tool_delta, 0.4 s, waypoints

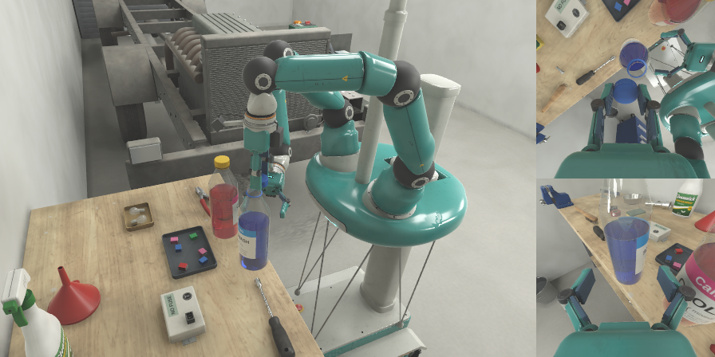R 3 650 801, -21 30 -93, -97 2 23, 96. L -6 467 702, 0 100 -1, 29 0 96, 38. Camera 759, 2 56 83, 100 -3 0

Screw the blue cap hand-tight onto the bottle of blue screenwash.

R500503523498500500500 L499520502500501502492
